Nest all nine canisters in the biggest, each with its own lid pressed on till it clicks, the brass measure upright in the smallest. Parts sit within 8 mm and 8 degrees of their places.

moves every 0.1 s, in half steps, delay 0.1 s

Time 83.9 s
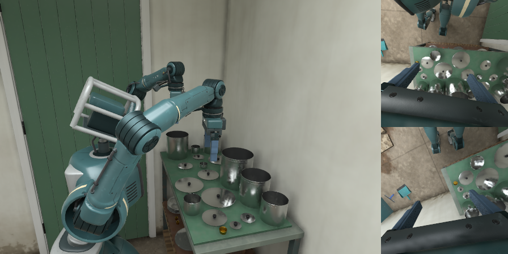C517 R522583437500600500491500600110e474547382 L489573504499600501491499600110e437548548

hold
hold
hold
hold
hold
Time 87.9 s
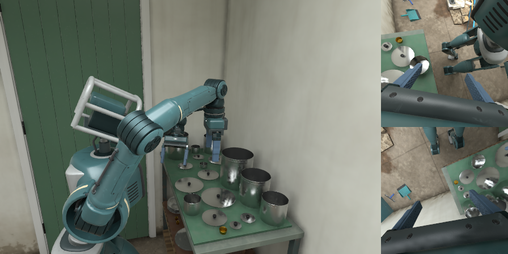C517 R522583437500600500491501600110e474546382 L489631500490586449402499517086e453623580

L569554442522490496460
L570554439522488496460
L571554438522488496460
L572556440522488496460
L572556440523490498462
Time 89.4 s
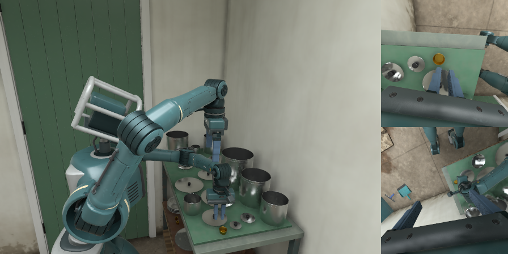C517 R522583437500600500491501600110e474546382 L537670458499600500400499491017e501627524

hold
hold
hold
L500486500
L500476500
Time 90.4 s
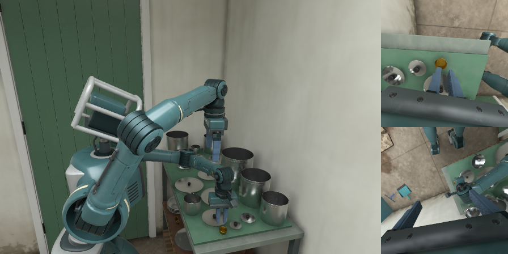C517 R522583437500600500491500600110e474546382 L537674457500600500400500491017e501629522

L499544498
L500532500
L498524501
L500514500
hold
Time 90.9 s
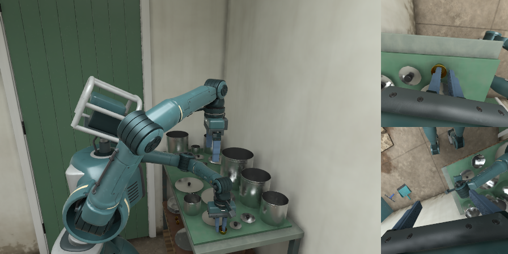C517 R522583437500600500491500600110e474546382 L537682457500600500400500491017e500633522

hold
L500498500500500500484
hold
hold
hold
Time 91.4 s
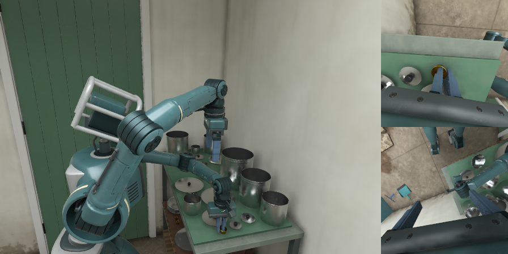C517 R522583437500600500490500600110e474546382 L537681457501600500400501491007e500632522

hold
hold
L498486501
L496466505
L498446524498498501500
L494444549
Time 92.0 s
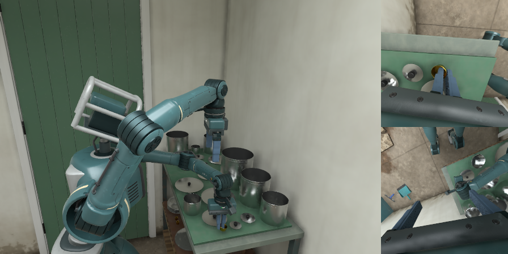C517 R522583437500600500491500600110e474546382 L537674460500600500400500491007e500630524

L493448575500494500500
L492456590500494500500e479464580
L490462601501492502500e471464586
L491468606501492502500e464470583
L491476606500492500500e458486578
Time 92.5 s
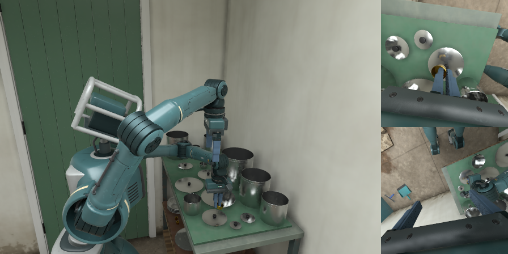C517 R522583437500600500491500600110e474547382 L535663485500600500401500485007e494622544

L489480607500494500500
L489482607501494502500
L489484607501494502500
L490486609500492500500
L489488607500492500500
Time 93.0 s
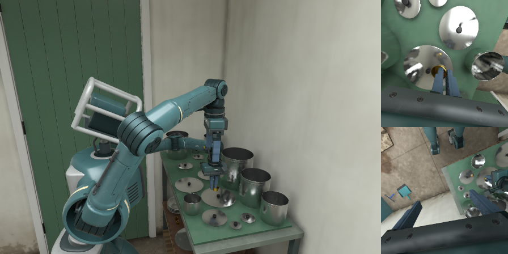C517 R522583437500600500490500600110e474547382 L533659513500600500402500478007e481620562

L490490609500492500500
L490494609500492500500
L490494609500492500500
L490494609500494500500
L490498609502494499500
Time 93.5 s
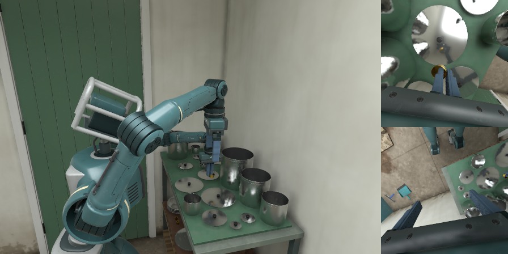C517 R522583437500600500491500600110e474547382 L530657541500600499404500472007e466619574

L488500610502492499500
L490502609501492502500
L490502609501492502500
L490506609500492500500
L490508609502492499500
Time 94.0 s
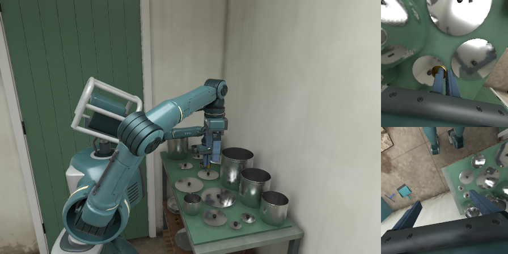C517 R522583437500600500491500600110e474547382 L528658569500600499406500465007e456618579

L490512609502494499500
L490514609502494499500
L491520606500492500500
L491526603500492500500
L491536593502494499500
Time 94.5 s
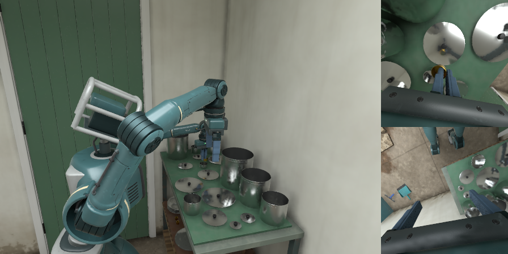C517 R522583437500600500491500600110e474547382 L526663595500600499408499460007e453618580

L494544576502496499500
L497544550502496499500
L499536523
L501522504
hold
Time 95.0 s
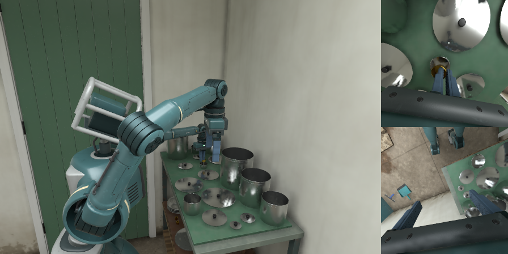C517 R522583437500600500491500600110e474547382 L525672606500600500409500458007e454621580

hold
hold
L503504500499500506500
L506510501497500510500
L506516501495500514500
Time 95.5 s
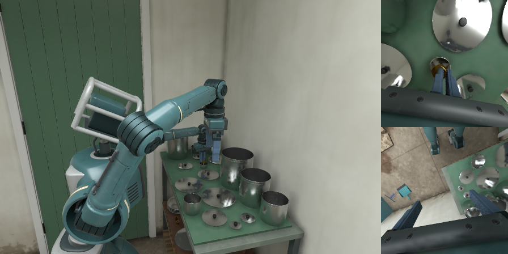C517 R522583437500600500491500600110e474547382 L526673606496600499409496458007e458621578

L503520500493500515500
L500520500493500515500
L500516500494500512500
L500508500
L500504500500500503510
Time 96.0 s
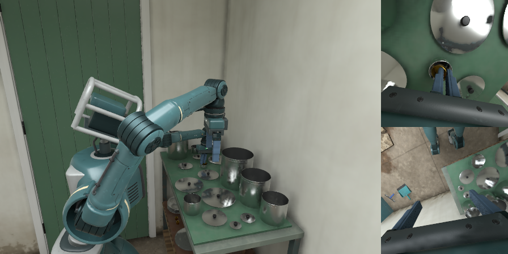C517 R522583437500600500490500600110e474547382 L526677606486599494410485458007e468621573

L500504500500500500509
hold
hold
L500500500
L498490501504500492500
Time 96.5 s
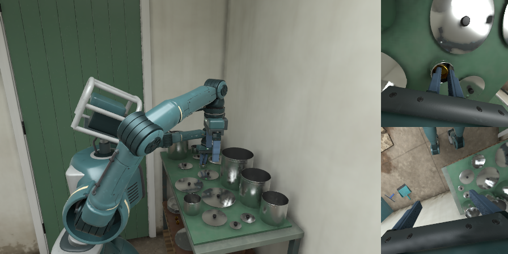C517 R522583437500600500490500600110e474547382 L526677606486599494410485458016e468622573

L498476501507500485500
L498466501509500481500
L499464498510500480500e442484530
L499476498
L499490498501500494500
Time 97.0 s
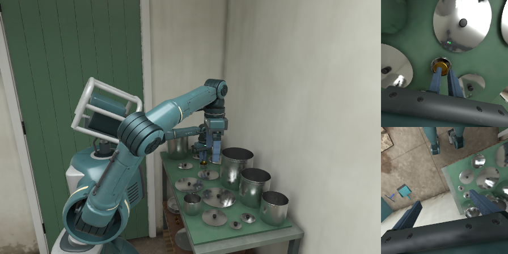C517 R522583437500600500491500600110e474547382 L526670606500600501409501458016e455619579

hold
hold
L500484500
L500468497500500500516
L496460481
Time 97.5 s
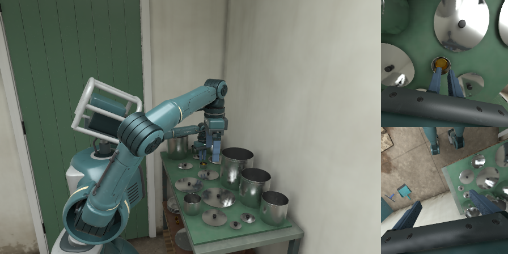C517 R522583437500600500490500600110e474547382 L526667606501600500409501458021e455618580

L491464460
L487472431
L484480407
L484488393
L486494389
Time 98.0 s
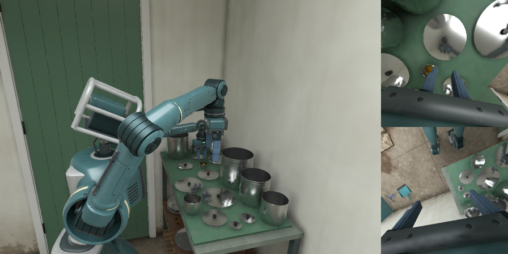C517 R522583437500600500491500600110e474547382 L522660584501600501409502458032e447617582

L490500388500500503500
L496502386
L500504388
L504506386
L508508388
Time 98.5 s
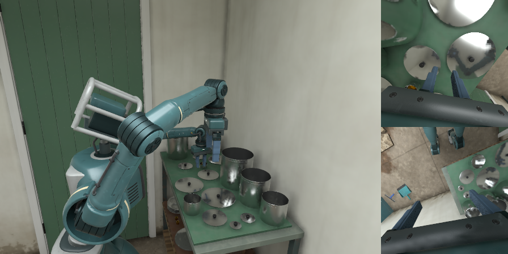C517 R522583437500600500491500600110e474547382 L521661558501600501409501458032e450619581

L512508387498500501500e547504483
L517508391
L522508390
L524510394
L528512393
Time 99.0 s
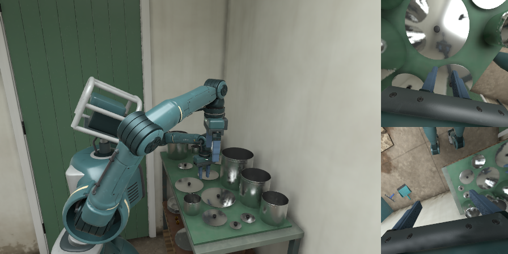C517 R522583437500600499491501600110e474547382 L526663527500600501409501458032e466621574

L531512393
L537512394
L542512398
L545512398
L549512400
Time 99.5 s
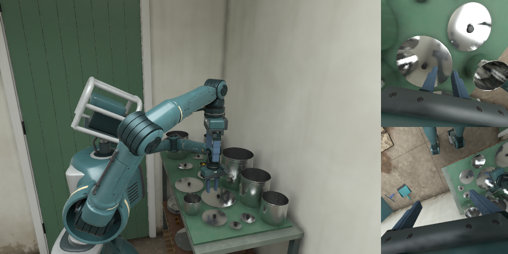C517 R522583437500600499491501600110e474547382 L535666499500600501409500458032e485623557

L551512401
L557512404497500500500
L558514406
L558514410
L559512418
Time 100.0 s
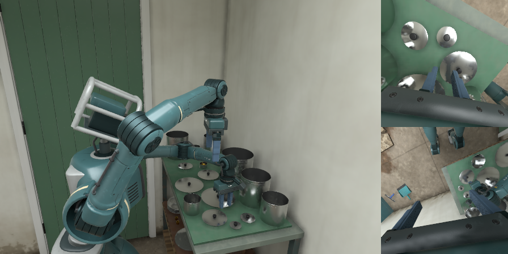C517 R522583437500600499491501600110e474547382 L549670475500600500409500458032e499624533

L548510437
L534508458
L517504480
hold
hold
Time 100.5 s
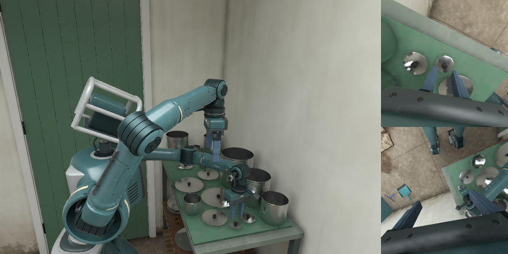C517 R522583437500600500490500600110e474547382 L555671467500600500409500458032e502623520

L500500503500500500500
L500502500
L500518500
L502536499
L501544502
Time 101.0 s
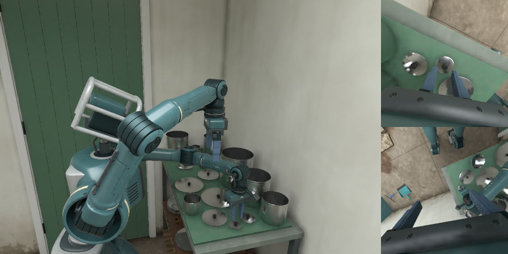C517 R522583437500600500491500600110e474547382 L556676467500600500409500458032e502624520

L500538500
L500532500
L500524500
L500514500
L500506500
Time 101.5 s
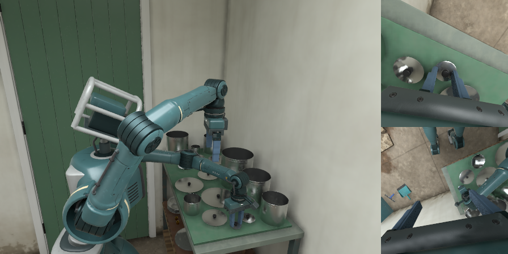C517 R522583437500600500491500600110e474547382 L555682467500600500409500458032e502628519

hold
L500504500500500500468
hold
hold
hold
hold
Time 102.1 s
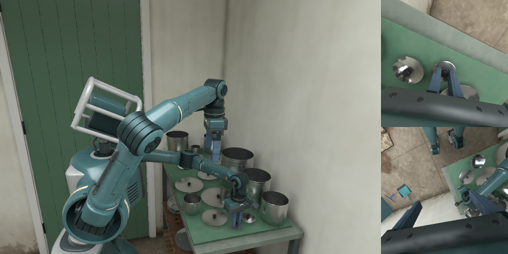C517 R522583437500600500491500600110e474547382 L555682467500600500409500458016e502628519

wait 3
L500488500
L500470500
L500442500
L500424500
L500418500
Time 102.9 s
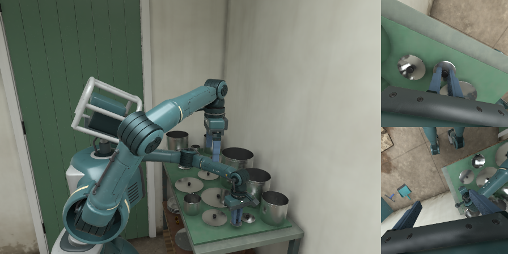C517 R522583437500600500491500600110e474547382 L556672467500600500409500458015e502623520

L500424500
L498440501
L500460500
L499482498
L499494498
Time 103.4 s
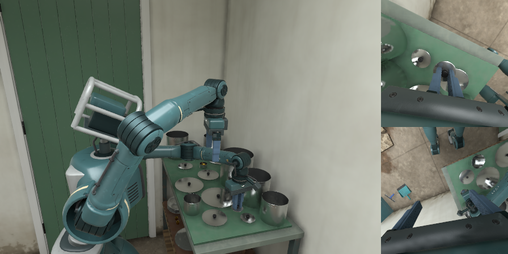C517 R522583437500600500490500600110e474547382 L556658467500600500409500458015e503616519

hold
L501500502
hold
B499503500
B499507500
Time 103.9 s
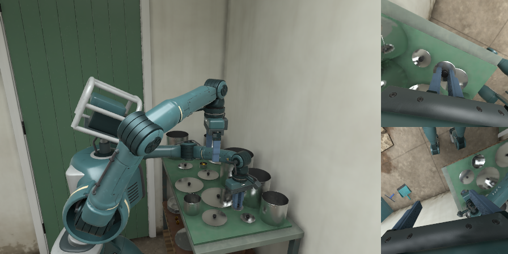C517 R522583437500600500490500600110e474547382 L555658467500600500409500458015e503616520

B498512500
B498516500
B497521499
B496525499
B495529499
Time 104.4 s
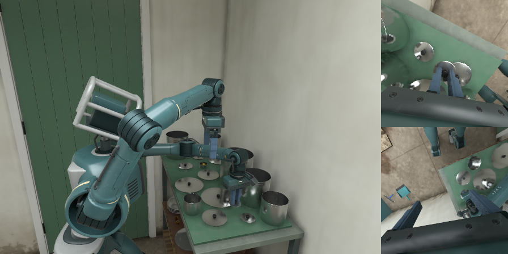C517 R520583446500600500491500600110e472547391 L553658476500600500409500458015e501616528

B495533500
B495535500
B495537499
B494538499
B494539499
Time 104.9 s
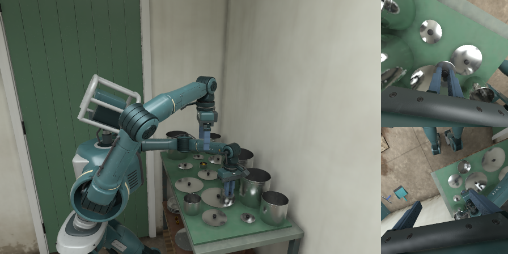C517 R515583465500600500491500600110e467547409 L548658495500600500409500458015e496616546

B494539499
B494539499
B494538499
B495536500
B495533500
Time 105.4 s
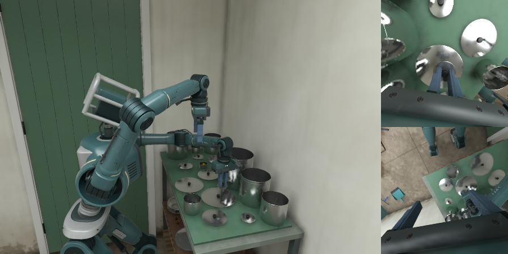C517 R510583485500600500491500600110e462547428 L544658514500600500409500458015e492616565

B496531499
B496527499
B496523500
B497519500
B498515500
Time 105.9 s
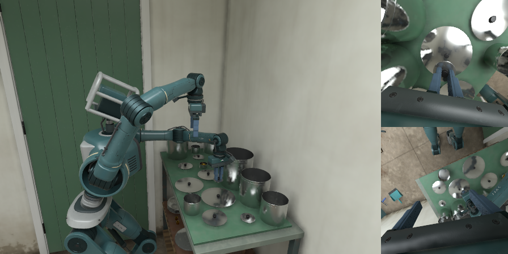C517 R507583496500600500491501600110e459547442 L541658526500600500409500458015e489616578

B499510499
hold
hold
hold
hold
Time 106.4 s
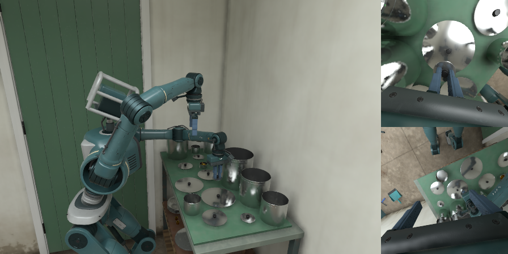C517 R507583498500600500491500600110e458547444 L541658528500600500409500459015e488616581

hold
L498486514
L494472532
L488468565
L483474592e479486580
